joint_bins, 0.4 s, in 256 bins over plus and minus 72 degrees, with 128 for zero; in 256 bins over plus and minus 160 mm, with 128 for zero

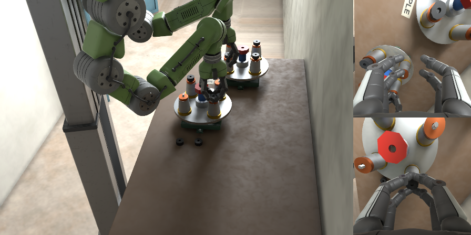R joints -34 -31 57 90 113 156 146, 336 -22 147, 0 0 -100, 100 3 0, 0, tips 20 -3 145, 18 4 144, -18 6 145, -18 -5 146. L joints -10 -40 78 75 118 150 -48, 396 144 178, 0 0 -100, 100 8 0, 33, tips 18 24 147, 18 -25 147, -18 -24 147, -18 24 146. Torso joints 832. Base. Camera 200 -1133 960, 0 78 -63, 99 -7 -8

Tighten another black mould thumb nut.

128 126 132 125 131 125 111 78 128 109 130 128 148 131 128 148 131 128 106 131 128 128 128 128 128 128 128 67 128 128 128 128 128 128 128 128 128 128 128 128 128 128 128 128
